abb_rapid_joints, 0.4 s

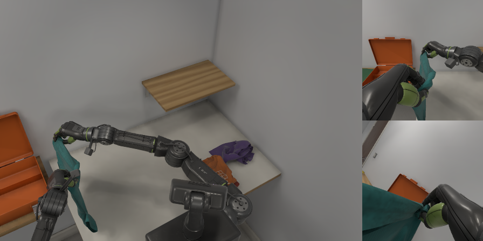R joints 101 -11 -84 42 75 -21 26, 659 250 374, 43 55 -72, 56 46 69, 0, tips 15 42 122, 16 57 124, 7 45 62, -10 43 56, -22 42 51. L joints 123 80 -76 121 96 -74 74, 409 263 410, 26 -57 -78, -95 -27 -12, 0, tips 17 -43 122, 21 -59 125, 4 -57 125, -12 -53 122, -27 -54 109. Torso joints 365. Base. Camera -382 363 1429, 59 -41 -70, -54 -84 5
T_ROB_R: MoveAbsJ [101.4,-10.8,-84.3,42.0,75.0,-20.7,26.4], vmax, fine, tool0;
T_ROB_R: g_MoveTo 0.0;
T_ROB_R: Set_thumb [15.4,41.7,122.3];
T_ROB_R: Set_index [16.0,57.0,124.5];
T_ROB_R: Set_middle [6.6,45.4,62.4];
T_ROB_R: Set_ring [-9.8,42.5,55.8];
T_ROB_R: Set_little [-21.9,41.9,51.2];
T_ROB_L: MoveAbsJ [122.9,80.5,-75.9,121.2,96.3,-74.5,74.1], vmax, fine, tool0;
T_ROB_L: g_MoveTo 0.0;
T_ROB_L: Set_thumb [16.9,-43.5,122.1];
T_ROB_L: Set_index [21.2,-59.4,125.3];
T_ROB_L: Set_middle [3.7,-57.0,125.0];
T_ROB_L: Set_ring [-12.3,-53.0,121.9];
T_ROB_L: Set_little [-27.3,-54.3,109.4];
Set_torso [364.5];
Set_base [0.0,0.0,0.0];

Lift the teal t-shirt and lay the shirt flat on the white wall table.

T_ROB_R: MoveAbsJ [100.1,-13.6,-84.0,38.4,75.0,-17.7,22.8], vmax, fine, tool0;
T_ROB_R: Set_thumb [16.6,55.5,116.5];
T_ROB_R: Set_index [18.9,41.1,117.9];
T_ROB_R: Set_middle [6.5,44.6,63.1];
T_ROB_R: Set_ring [-9.9,42.1,56.1];
T_ROB_R: Set_little [-21.4,41.4,51.4];
T_ROB_L: MoveAbsJ [122.5,80.6,-76.0,123.1,94.7,-74.4,76.0], vmax, fine, tool0;
T_ROB_L: g_MoveTo 0.3;
T_ROB_L: Set_thumb [16.8,-55.6,116.9];
T_ROB_L: Set_index [20.5,-48.1,121.2];
T_ROB_L: Set_middle [4.0,-52.8,123.1];
T_ROB_L: Set_ring [-12.3,-52.8,121.8];
T_ROB_L: Set_little [-27.2,-54.8,109.5];
Set_base [0.0,-0.2,0.0];
